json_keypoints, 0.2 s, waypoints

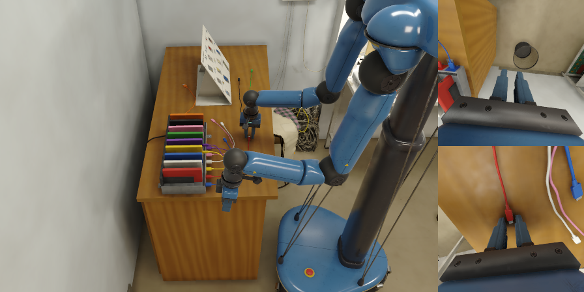R 438 -247 766, 0 -7 -100, 100 3 0, 21. L 465 293 905, 12 2 -99, -12 99 1, 18. Base. Camera 342 1067 1915, 13 -72 -68, -99 -17 -1
{"right": {"points": [438.0, -239.1, 886.0, 417.9, -248.2, 766.3, 458.6, -246.8, 766.3]}, "left": {"points": [450.7, 290.9, 1024.0, 462.4, 312.0, 904.9, 467.0, 274.5, 904.7]}, "base": [0.0, 0.0, 0.000]}

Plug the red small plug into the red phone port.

{"right": {"points": [437.9, -239.1, 882.9, 418.0, -248.2, 763.2, 458.8, -246.8, 763.2]}, "left": {"points": [450.9, 291.0, 1023.8, 462.6, 312.1, 904.8, 467.1, 274.6, 904.6]}, "base": [-0.1, 0.0, 0.000]}
